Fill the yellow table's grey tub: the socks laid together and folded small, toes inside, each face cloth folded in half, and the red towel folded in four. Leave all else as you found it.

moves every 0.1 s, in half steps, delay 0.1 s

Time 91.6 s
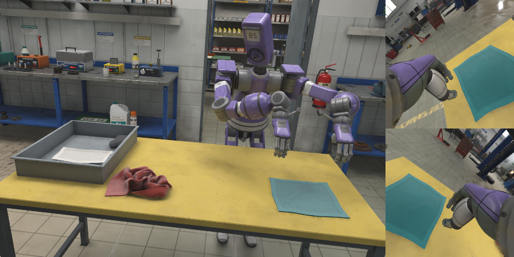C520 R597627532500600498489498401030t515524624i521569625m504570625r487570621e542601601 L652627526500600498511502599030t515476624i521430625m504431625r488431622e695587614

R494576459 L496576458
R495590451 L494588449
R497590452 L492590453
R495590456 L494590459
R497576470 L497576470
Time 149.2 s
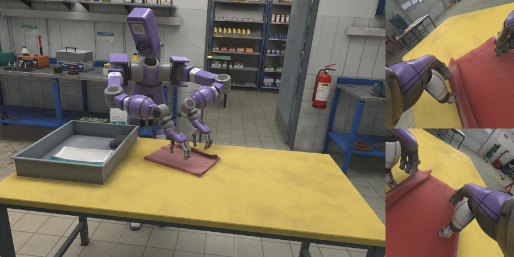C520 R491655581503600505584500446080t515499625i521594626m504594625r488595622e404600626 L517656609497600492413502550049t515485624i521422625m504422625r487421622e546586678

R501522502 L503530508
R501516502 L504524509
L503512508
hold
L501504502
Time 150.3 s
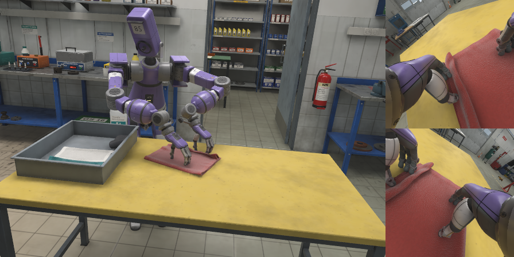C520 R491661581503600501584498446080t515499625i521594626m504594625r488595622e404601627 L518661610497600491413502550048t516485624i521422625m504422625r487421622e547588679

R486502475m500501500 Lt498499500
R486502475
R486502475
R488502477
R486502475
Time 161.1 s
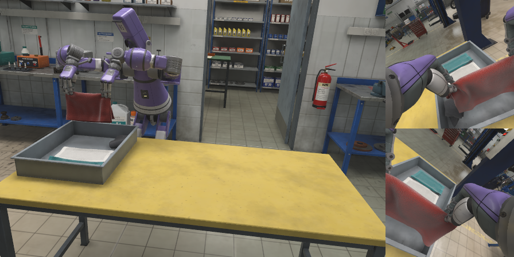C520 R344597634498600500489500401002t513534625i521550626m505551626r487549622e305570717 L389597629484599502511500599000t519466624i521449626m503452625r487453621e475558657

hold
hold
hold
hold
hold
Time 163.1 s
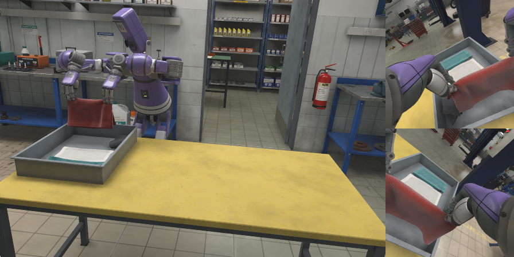C520 R346610637498600500489500401002t513534625i521550626m505551626r487549622e303577720 L391610632484599502511500599000t519466624i521449626m503452625r487453621e478567656

R509552561 L511550562e504516499
R507548555 L508546557e499518498
R504556535502500499500 L504556535e493526498
R499562498504500499500 L499562498504500499500
R495558466507500500500 L496560465507500500500
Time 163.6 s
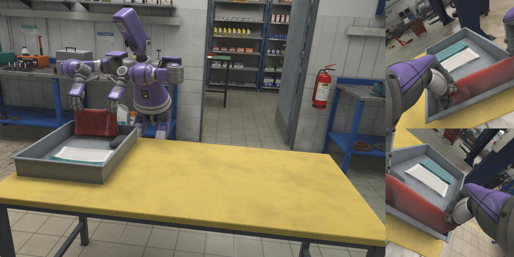C520 R348626648498600500489500401002t513534625i521550626m505551626r487549622e300581728 L393626644484599502511500599000t519466624i521449626m503452625r487453621e478573655

R495554446510500500500 L496554445509500498500
R493548435510500500500e523512445 L495548434510500500500
R493546430510500497500e528512441 L493544430510500500500
R491544432512500499500e531512442 L494544429512500499500
R492544436510500500500e533514445 L494544432512500499500
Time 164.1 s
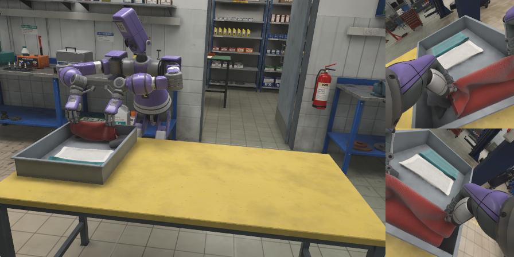C520 R346640633500599510490510401002t513534625i521550625m505551626r487548622e307586713 L392639628486598511511491599000t519466624i521449626m503452625r487453621e476581655

R492540436507500500500 L493542435510500500500
R493540438507500500500 L496540438507500500500
R494540442507500500500 L494538439506500501500e468518501
R494540442507500500500 L494538439506500501500
R494538442506502501500 L495536441506500501500
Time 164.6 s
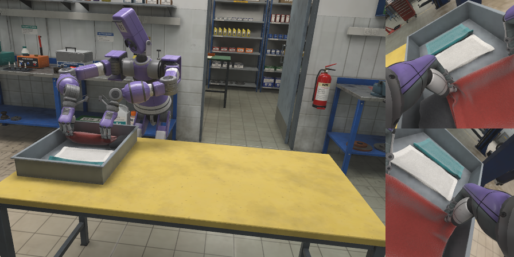C520 R344651617500598519490519402002t513534625i521550625m505551626r487548622e318590699 L390651612486597519511482598000t519466625i521449626m503453625r487453621e467587655

R494530449 L496530448
R494520459500500500500 L496520455
R496510475 L498510474500500500500
L500502490
hold
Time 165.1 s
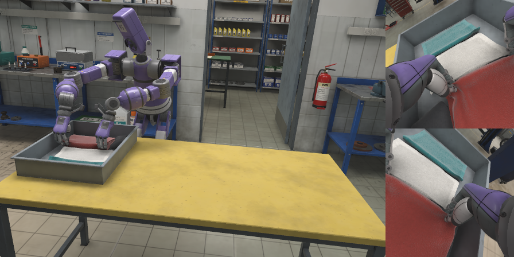C520 R343657607501598521490521403002t513534625i521550625m505551626r487548622e327593692 L389657602487597522511479597000t519466625i521449626m503453625r487453621e460591656

hold
hold
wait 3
R499498498t508545475i496473485m500484491r500499499 Lt502457476i496528485m502512493
Rt506532485i498485492m500493495r500505500 L500498500t500469486i498516492m501503497r500494501
Rt503508497i500508501m499509499r500514500 Lt497493497i499496499m500487501r500488501
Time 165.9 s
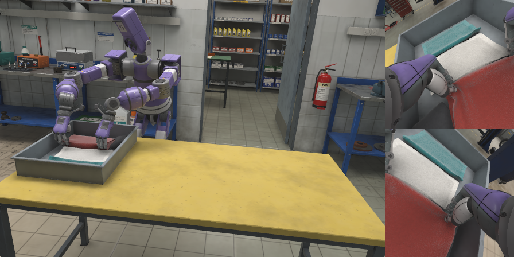C520 R343657607500598521489521403002t513534625i522550625m505551626r487548622e326593692 L389657602487597522511480597000t519466625i522449626m504452625r487453621e460591656

R500498500t502491500i499519500m499520501r500517500 L502498499t496509500i500482500m500479500r500481501
Rt502487500i499517499m499517499r500517500 L502498499t495513500i500481500m501481500r501486500
R500496500t501484501i499516498m500512499 Lt496515500i500484498m501486499r501491499
Rt500493500i500506499m500503498 L498498501t499507500i500494499m500495500r500494499
R502494499t500499500i500501500 L497492500t500501500i500500499
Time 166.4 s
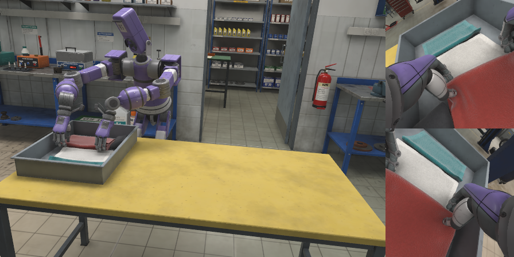C520 R343656607500598521489521403035t516522624i521571625m504572625r487570622e326593692 L389656601487597522511479597034t514478624i521428625m504429625r488433622e460591656

R500474497m500498500 L498472497i500502501
R501450494 L499450496t501492499i500501500r500502500
R500426500e490460500 L504428499t501485497i500505499m500503499e512458493
R501414512 L510416510t500501500i500501500m500501500r500499500e524448492
R501416537494500499500 L522418536495500496500
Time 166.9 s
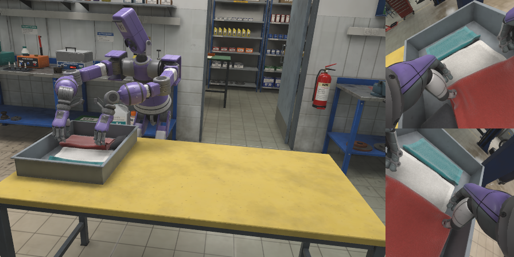C520 R343644606500598521489520403033t516523624i521571625m504570625r487571622e324585693 L389644601486597522511480597023t516468623i521431625m504430625r488432621e463582655

R504434562490500500500 L533432560488500491500
R503442578487500500500 L540440573486500491500
R506446581487500500500 L542446576488502491500
R506448581490500500500 L542448576488502491500e554456509
R505450579490500500500 L542450576490500493500
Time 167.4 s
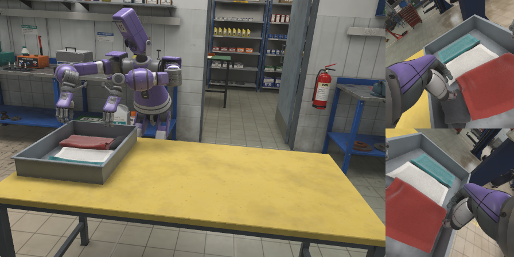C520 R344626624500599510489510401033t516523624i521571625m504570625r487571622e308580710 L399626618493599511510490599032t515477624i521430625m504430625r487429621e480570656

R505450579490500500500 L541450574490500493500
R505454574490500500500 L539454571491502492500
R506460561492500499500e477484552 L532460559491502492500
R504472545494500499500e485484539 L523472543494500495500e513476508
R501486524 L512486523498500497500e509482506
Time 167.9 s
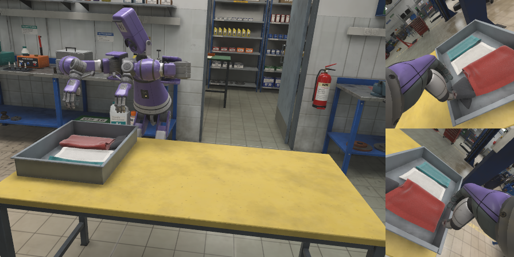C520 R346614642500600500489500401033t516523624i521571625m504570625r487571622e301576726 L410614635499600500511500599032t515477624i521430625m504430625r487429621e489563659

hold
R500502500
L497498500
hold
hold
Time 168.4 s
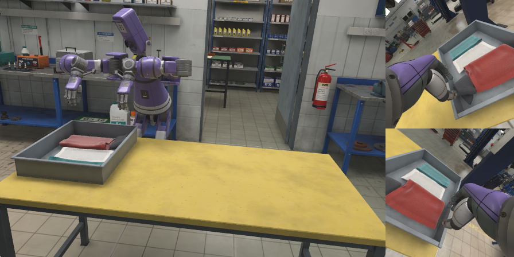C520 R346613644500600500489500401033t516523624i521571625m504570625r487571622e301576726 L410613637500600500511500599032t515477624i521430625m504430625r487429621e489561659

R500500500
hold
hold
hold
hold
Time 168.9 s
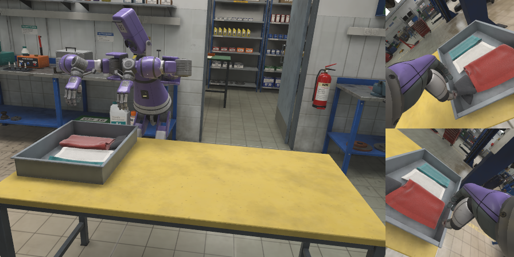C520 R346613644500600500489500401033t516523624i521571625m504570625r487571622e301576726 L410613637500600500511500599032t515477624i521430625m504430625r487429621e489561659

hold
hold
hold
hold
hold
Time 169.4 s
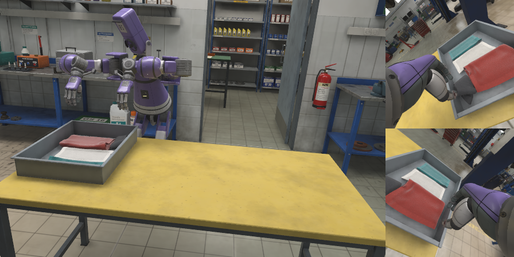C520 R346613644500600500489500401033t516523624i521571625m504570625r487571622e301576726 L410613637500600500511500599032t515477624i521430625m504430625r487429621e489561659

done
